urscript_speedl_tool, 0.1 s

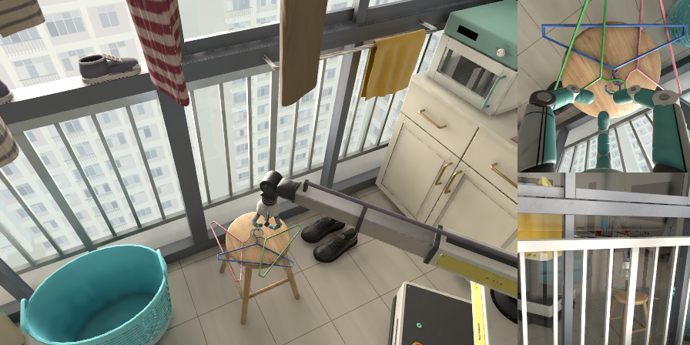R 25 1193 861, -8 100 -4, -81 -4 58, 31, tips 0 -24 133, 20 12 133, -20 12 133. Camera 1768, 0 72 70, 100 0 0

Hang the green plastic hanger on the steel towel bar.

speedl(in_tool([-0.007, -0.003, 0.096, 0.00, 0.00, 0.00]), a=5)
rq_move(200)
set_thumb([0.000, 0.000, 0.000])
set_index([0.000, 0.000, 0.000])
set_middle([0.000, 0.000, 0.000])
